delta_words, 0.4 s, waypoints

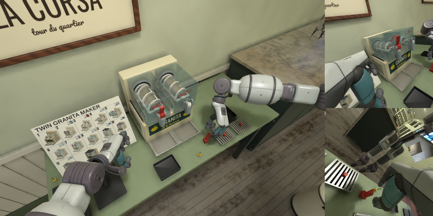R 247 762 486, -40 91 -13, 26 -3 -97, 23, tips 22 28 153, 22 88 155, 9 54 93. L -158 642 314, 30 93 22, 14 18 -97, 28, tips 24 -24 133, 25 -92 135, 8 -54 92. Base. Camera 869, -2 75 66, 100 2 0

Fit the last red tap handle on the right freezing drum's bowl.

R down 37 near 1 close 1t500500500i501500500m500500499 L right 0 open 1t500500500i500500500m500500500 B500500500
